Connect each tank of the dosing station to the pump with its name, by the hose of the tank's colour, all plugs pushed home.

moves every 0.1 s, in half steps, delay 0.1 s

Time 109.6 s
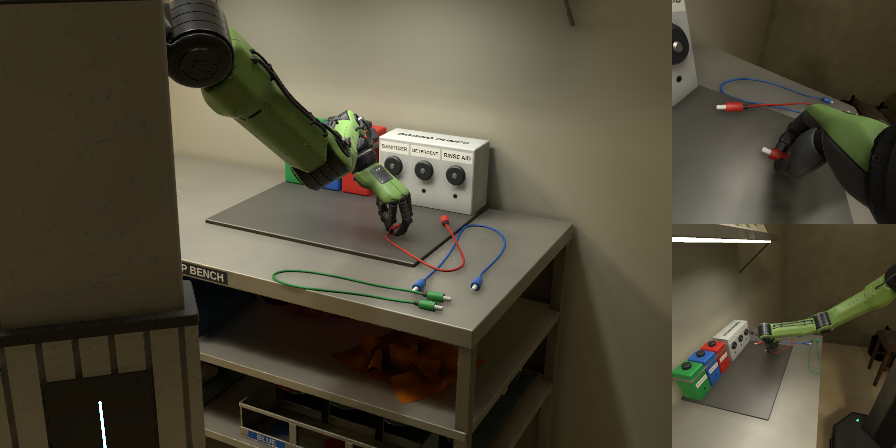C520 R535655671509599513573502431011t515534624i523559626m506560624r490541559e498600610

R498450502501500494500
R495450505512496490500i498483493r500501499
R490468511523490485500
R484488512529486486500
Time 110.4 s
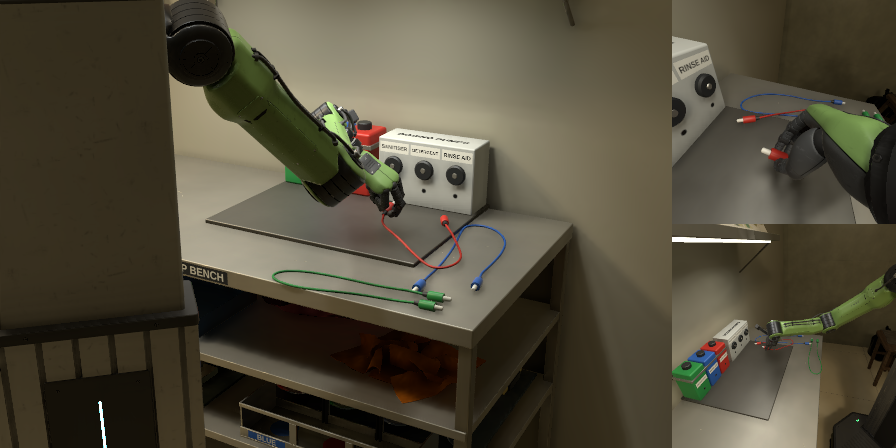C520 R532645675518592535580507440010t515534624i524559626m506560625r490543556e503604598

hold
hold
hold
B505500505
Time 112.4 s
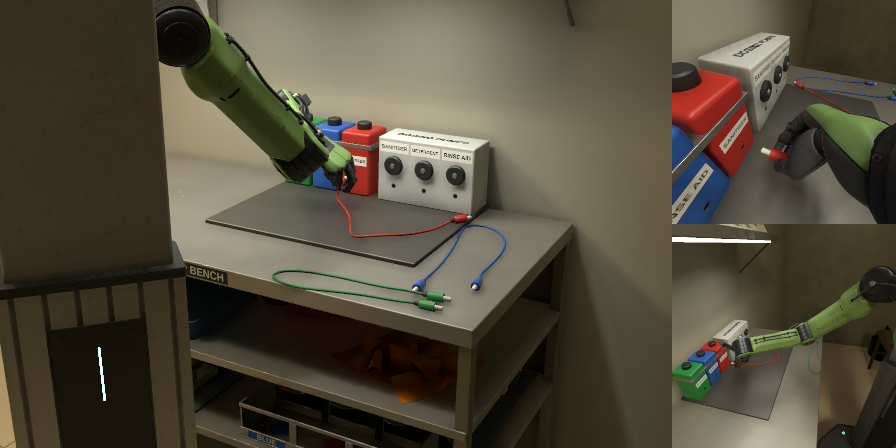C520 R508645717515589544586511449011t515534624i524559626m506560625r490543555e488605637

hold
hold
hold
R502500502493502503500
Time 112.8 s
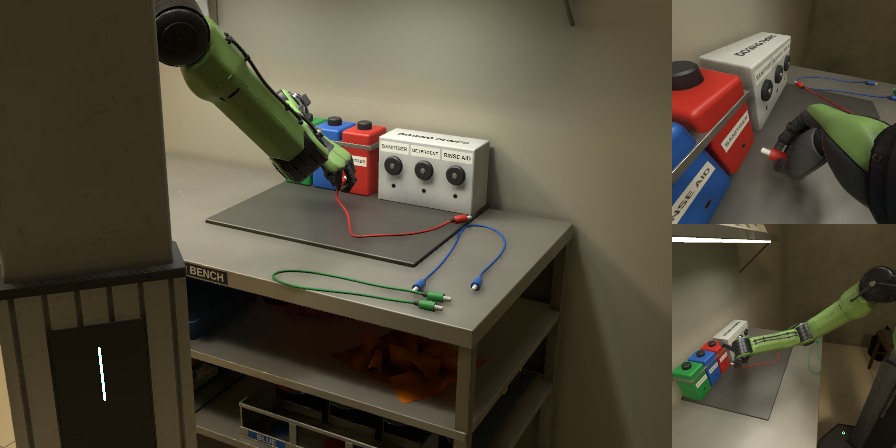C520 R508646718515589544586511450011t515534624i524559626m506560625r490543555e488605637

R507502505485506504500
R509504508476510508500
R507502509472510512500
R504498513473508516500
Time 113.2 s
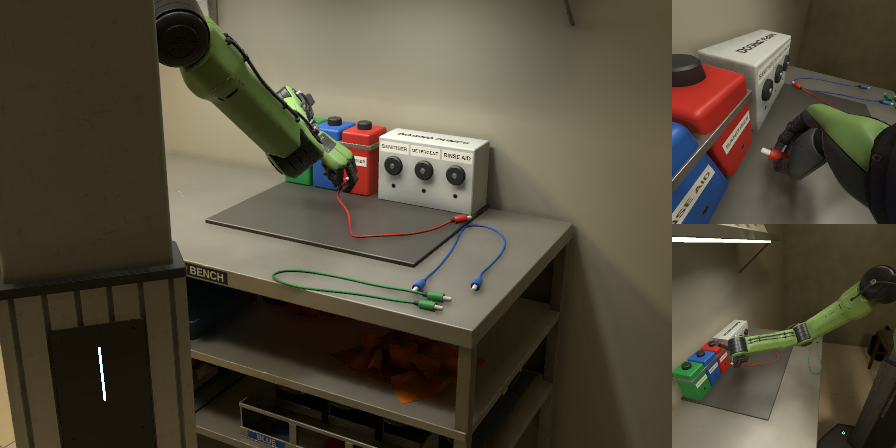C520 R509646719513593535583508445011t515534624i524559626m506560625r490543555e485603642

R503498517477506517500
R508498524486504514500
R514498527496502512500
R515498523
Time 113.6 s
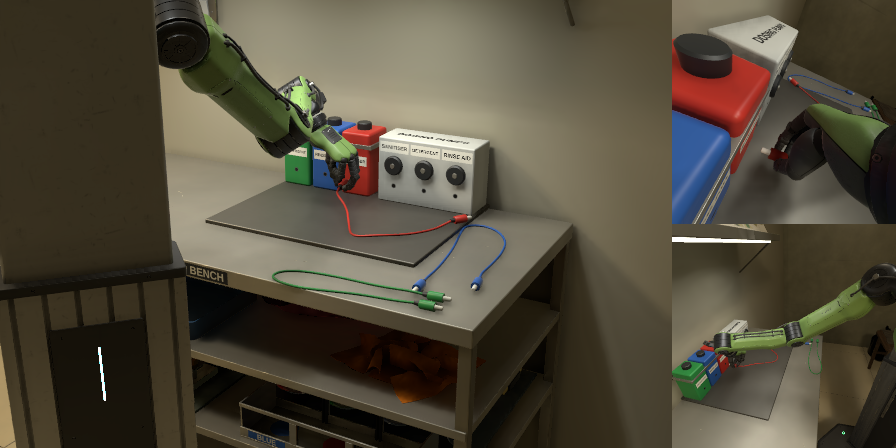C520 R509647722504598518580508440011t515534624i524559626m506560625r490543555e479597654

R510498514502500502500
R508500511502500502500
R508500511504500503500
Rt503520493i497487495
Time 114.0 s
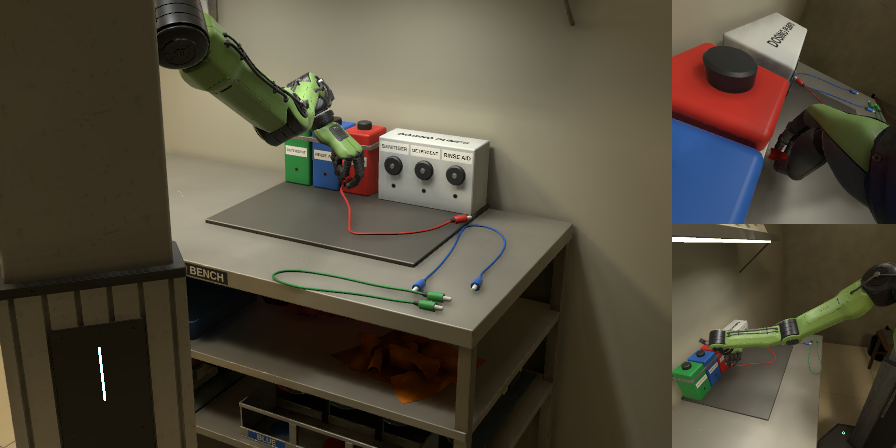C520 R512646726500598519579512440011t515534624i524559626m506560625r490543555e478593659

R502498502
hold
hold
hold
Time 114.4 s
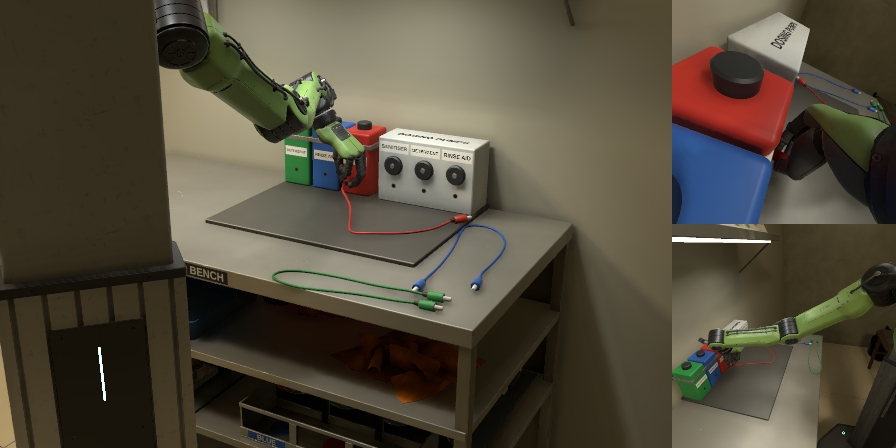C520 R513646726499598520579513440011t515534624i524559626m506560625r490543555e478592659

R501500504
R501500506t503522492i497486494m500490495
R501498508502500502500t504525490i497485493m500488494
R503500509t505528489i497483493m500487494
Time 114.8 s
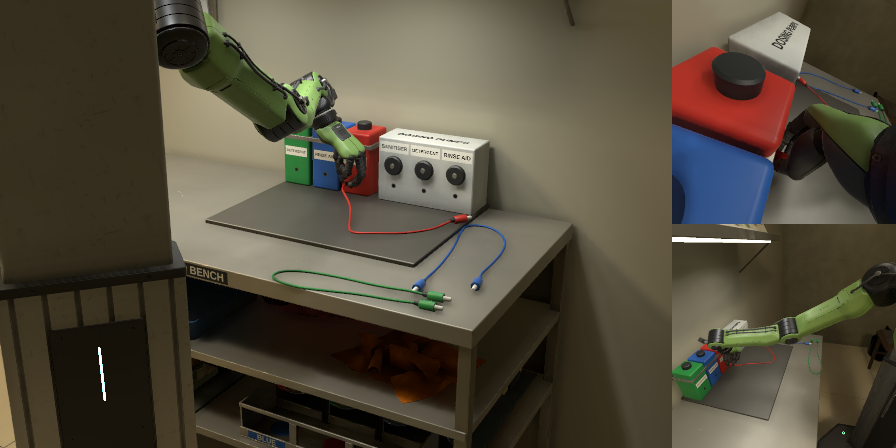C520 R513646727499598520579513440011t515534624i524559625m506560624r490543555e478592660

R503500509t505529488m499487494
Ri496483493
hold
hold
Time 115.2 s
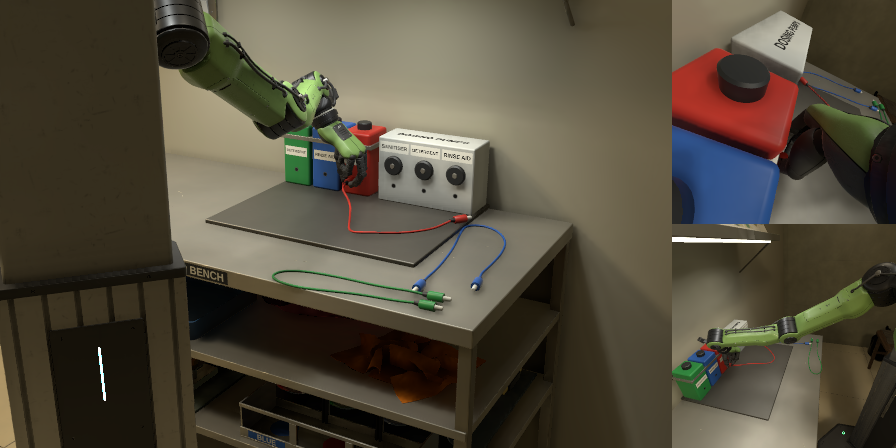C520 R513646728498598520579514440010t515534624i524559625m506560624r490543555e478591661

hold
R498500502t503522492i498486495m500490495
R498500500t501508498i500495499m500496499
Rt500499500i500501500m500501500
Rt500498500i500502500m500502500
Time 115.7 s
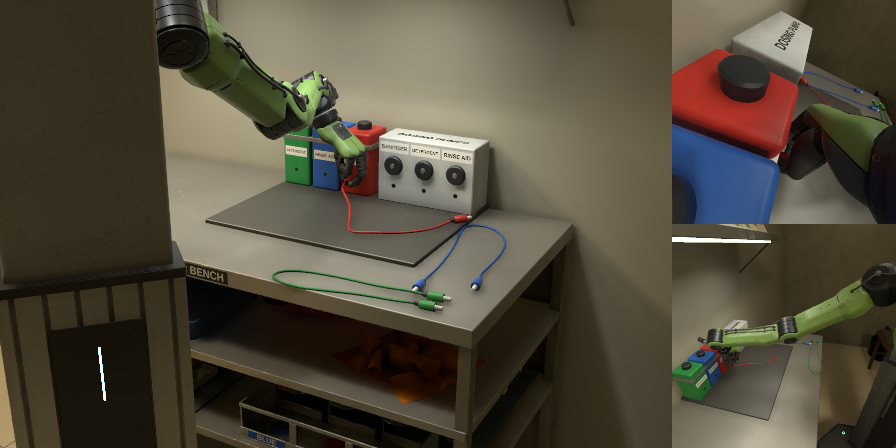C520 R513646728498598521579514440011t515534624i523560626m506560625r490543555e478591661

Rt500497500i499503500m500503500
Rt500496500i500504500m500504500
Rt500496500i500504499m500505500r500498504
Rm500503500r500499505
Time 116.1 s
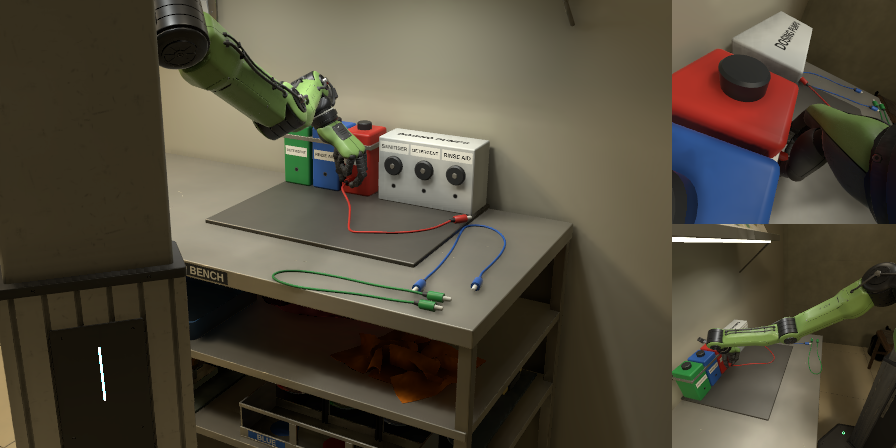C520 R513646728498598521579514440018t515530624i523563626m506564625r490543555e478591661

R500500498498496500500i501501500m501500500r500499505
R498500498498492500500r500499506
R499500496496488499500r500499505
R497500493496486497500r500499504
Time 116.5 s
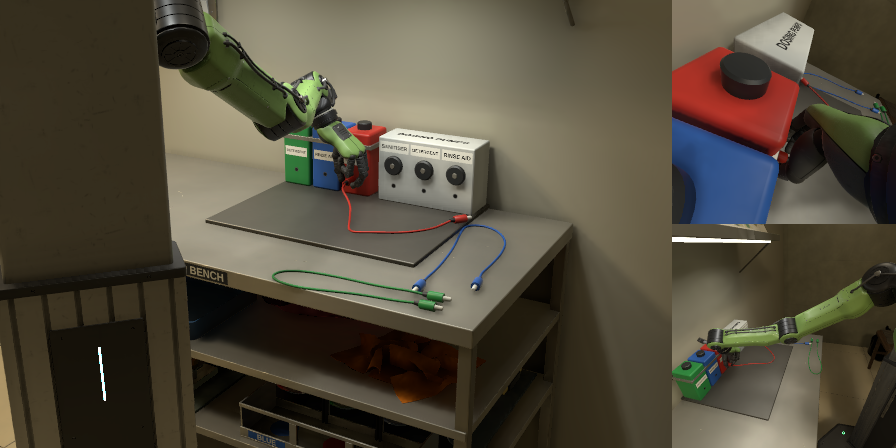C520 R513646728498598520580513442023t515528624i524566626m506566625r490542561e478592660

R497498493496488497500r500499502
R497500493496490499500t500504500i500495500m500497500r500499502
Rt500505500i500494500m500496500
R500500500t500505500i500494500m500496500
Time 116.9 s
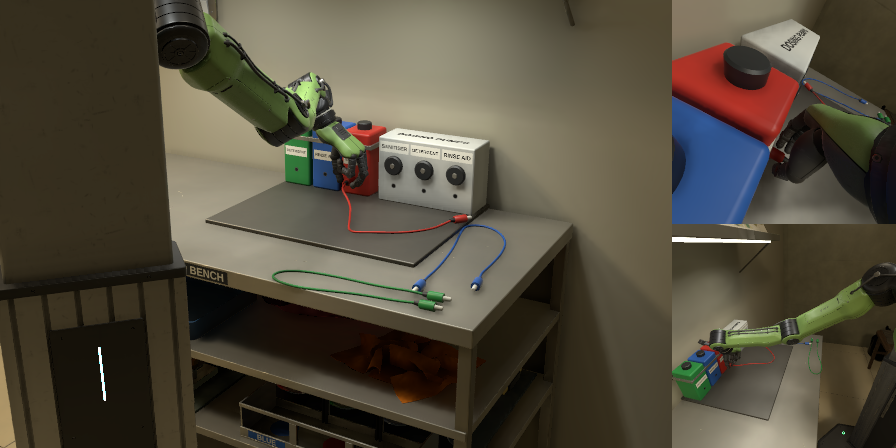C520 R512646726498599517585511449021t515528624i524565626m507565625r490540566e479594658

Rt500504500i500494499m500496500
Rt500499500i500498499m500496500
Rm500496500
Rm500495500
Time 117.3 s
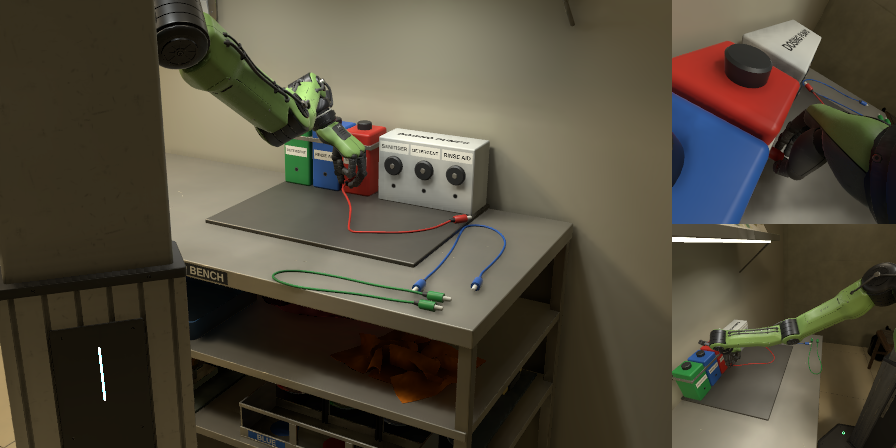C520 R512646726497599516586511450014t515531625i524561626m507560625r490540566e479594658

hold
Ri499499500m500495500
Rt501510498i499496499m499497499r500500499
R500500502t502523492i498489496m499491495r500500497
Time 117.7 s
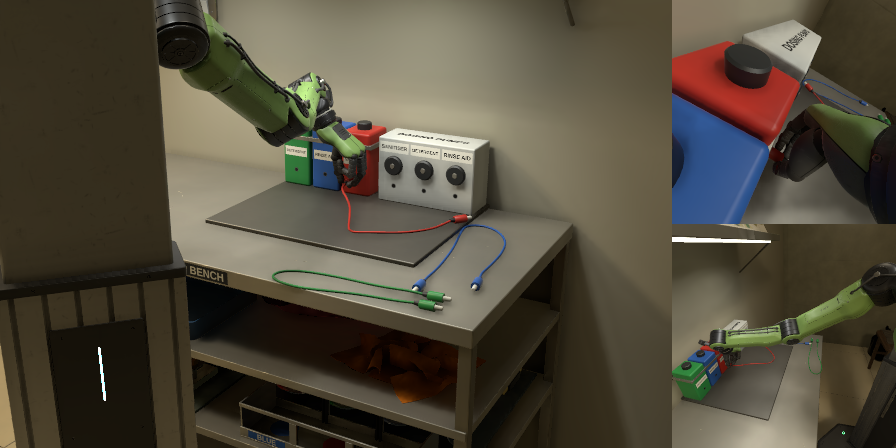C520 R512646726497599516586511450013t515530625i524561625m507556626r490540566e479594658

R499500506t504535485i497483493m498485491
R501500508502500502500t505535483i497482492m499484490r500500497
R500500510t506539480i496480491m500482489r500500497
R500500512502500502500t508542476i496478490m504481488
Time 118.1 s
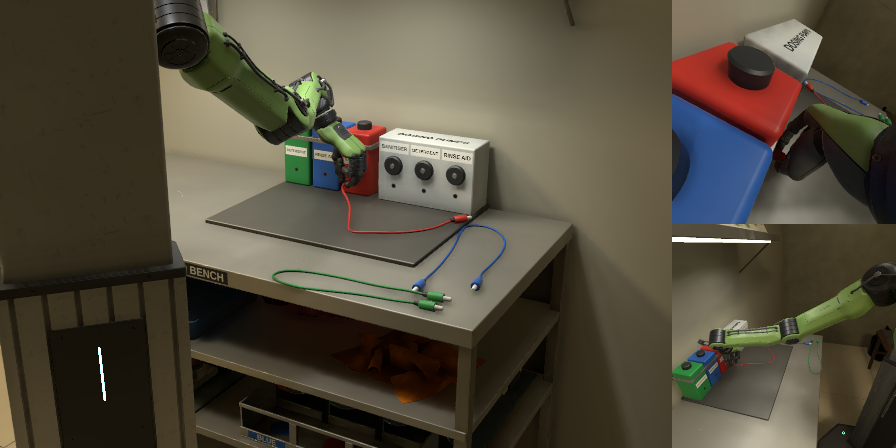C520 R512646727496599517585512449008t513534624i523559625m502554625r490540563e479593658

R502502514504498503500t508546472i497475488m501478486r500500497
R503502519504498503500t508546472i497474488m499477486r500501497
R501500520t508546472m499476485
R498498522504498503500i496473488r500501497
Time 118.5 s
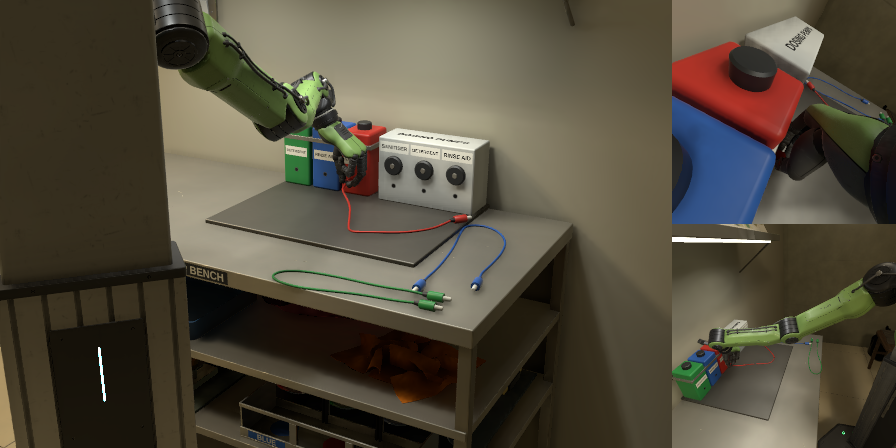C520 R512647727495598517585513449008t513535623i522560625m506556625r490541559e478592660

R501496520
R503496519
Rt509546472i494471487m499474484r500501499
hold
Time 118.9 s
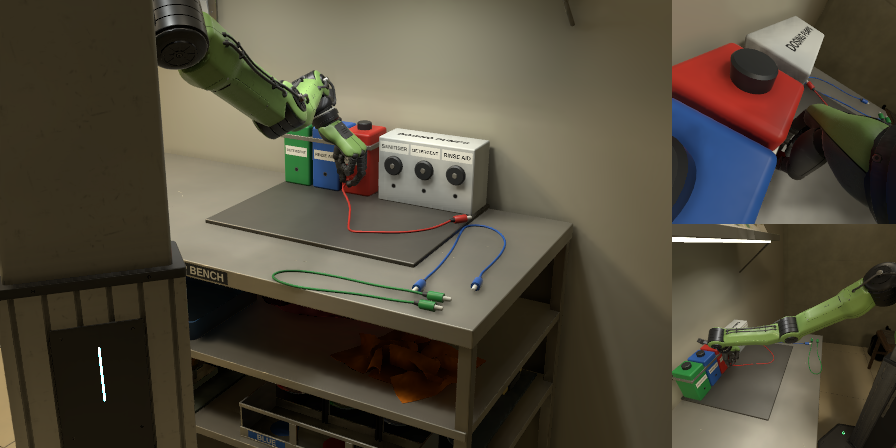C520 R512646727494598516585514449007t513536623i524561626m505556626r490541557e478591661

hold
hold
R502502523t509546471i493470486m498473483r500501499
R502506525506498501500
